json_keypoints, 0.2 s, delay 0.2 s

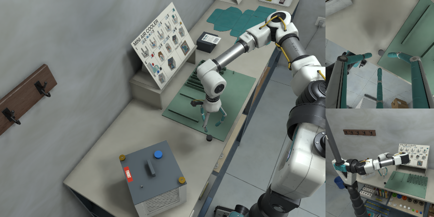R 384 -228 139, 0 0 -100, 1 -100 0, 57, tips 0 -35 200, 31 18 200, -30 17 199. Base. Camera 146 506 1217, 36 -52 -78, -87 -49 -7
{"arm": {"points": [383.3, -228.1, 259.1, 383.3, -189.3, 139.2, 383.9, -266.3, 139.0], "thumb": [0.0, -34.8, 199.9], "index": [30.5, 17.6, 199.6], "middle": [-30.1, 17.2, 199.4]}, "base": [0.0, 0.0, 0.000]}

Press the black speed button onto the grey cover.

{"arm": {"points": [378.6, -237.8, 176.0, 379.3, -199.1, 56.0, 377.4, -276.3, 56.0], "thumb": [0.0, -34.9, 199.8], "index": [30.6, 17.8, 199.6], "middle": [-30.1, 17.6, 199.3]}}
